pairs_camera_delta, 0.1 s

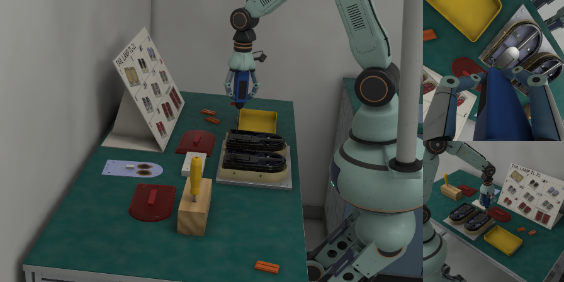R 93 -154 2032, -5 93 37, 12 37 -92, 37, tips 0 -22 143, 28 11 145, -23 13 145. Base. Camera 871, 6 -91 -40

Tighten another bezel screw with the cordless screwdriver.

position x=+24 y=-13 z=-10 rotation rx=-0.2 ry=+2.4 rz=+1.1 grip=-15 thumb thumb_x=+0 thumb_y=+26 thumb_z=-16 index index_x=-40 index_y=-20 index_z=-28 middle middle_x=+38 middle_y=-21 middle_z=-29 | base forward=+0 left=+0 turn_left=+0.0
